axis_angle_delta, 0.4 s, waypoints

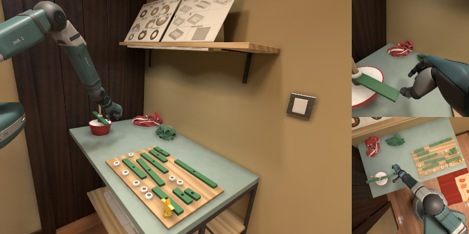R 469 473 137, -12 42 -90, 96 28 0, 23, tips 15 21 124, 15 73 126, 7 44 74. Base. Camera 413 -659 520, 35 88 -30, 93 -35 8

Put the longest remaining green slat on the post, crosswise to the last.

position: 8.3 -12.5 -1.9; rotation: -0.95 -0.28 -0.11 11.7; gripper: 2.2; thumb: 0.0 0.0 0.0; index: 0.0 -0.1 0.0; middle: 0.0 0.0 -0.1
base: 0.0 0.0 0.0
